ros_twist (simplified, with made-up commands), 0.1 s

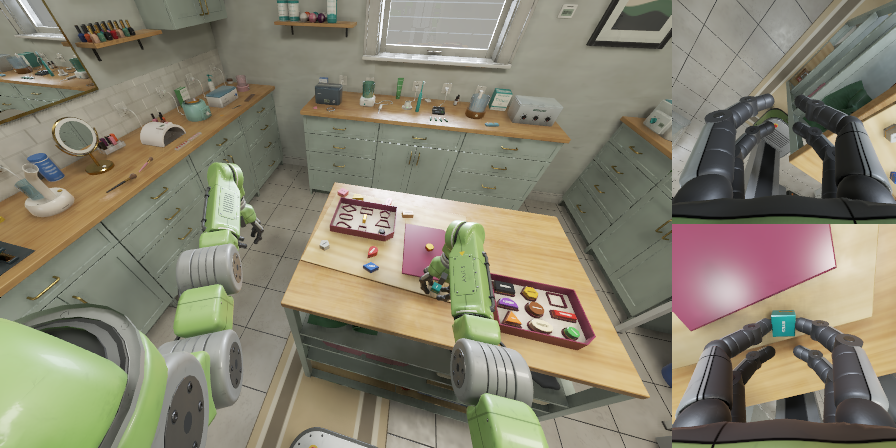R 595 -178 34, 0 1 -100, -34 -94 -1, 23, tips 18 -20 147, 18 20 147, -18 19 146, -18 -19 146. L 584 459 102, -1 -1 -100, 69 -72 0, 22, tips 18 19 147, 18 -19 146, -18 -19 147, -18 19 147. Base. Head 15 45. Camera 114 23 749, 68 18 -71, 26 -97 0

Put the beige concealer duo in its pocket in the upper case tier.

right_twist: {linear: {x: 0.001, y: -0.002, z: 0.043}, angular: {x: 0.00, y: 0.00, z: 0.00}}
right_gripper: {position: 0.007}
right_thumb: {thumb_x: 0.000, thumb_y: 0.000, thumb_z: 0.000}
right_index: {index_x: 0.000, index_y: 0.000, index_z: 0.000}
right_middle: {middle_x: 0.000, middle_y: 0.000, middle_z: 0.000}
right_ring: {ring_x: 0.000, ring_y: 0.000, ring_z: 0.000}
left_twist: {linear: {x: 0.010, y: -0.009, z: 0.000}, angular: {x: 0.00, y: 0.00, z: 0.00}}
left_gripper: {position: 0.022}
left_thumb: {thumb_x: 0.000, thumb_y: 0.000, thumb_z: 0.000}
left_index: {index_x: 0.000, index_y: 0.000, index_z: 0.000}
left_middle: {middle_x: 0.000, middle_y: 0.000, middle_z: 0.000}
left_ring: {ring_x: 0.000, ring_y: 0.000, ring_z: 0.000}
cmd_vel: {linear: {x: 0.000, y: 0.000}, angular: {z: 0.00}}
head: {pan: 0.00, tilt: 0.00}
